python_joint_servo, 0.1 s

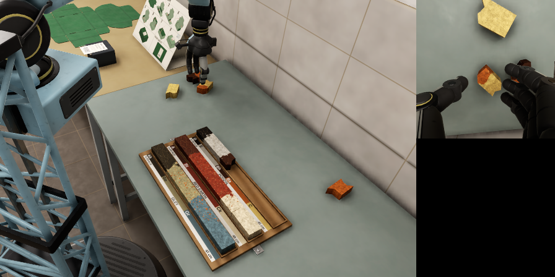R joints 25 65 17 88 -32 34 -25, 752 -169 91, -4 -2 -100, 81 58 -5, 62, tips 0 -44 176, 30 42 178, 0 41 178, -30 42 178. Torso joints 779. Base. Camera -418 -575 889, 70 21 -69, 33 -94 4
arm.servo_j([0.429, 1.135, 0.291, 1.540, -0.551, 0.591, -0.440])
arm.gripper.move(0.062)
arm.move_thumb(0.000, -0.044, 0.176)
arm.move_index(0.030, 0.042, 0.178)
arm.move_middle(0.000, 0.041, 0.178)
arm.move_ring(-0.030, 0.042, 0.178)
torso.move(0.779)
base.move(0.000, 0.000, 0.000)

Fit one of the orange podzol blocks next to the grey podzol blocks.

arm.servo_j([0.389, 1.190, 0.333, 1.417, -0.583, 0.669, -0.554])
arm.gripper.move(0.063)
arm.move_middle(0.000, 0.042, 0.178)
arm.move_ring(-0.030, 0.041, 0.178)
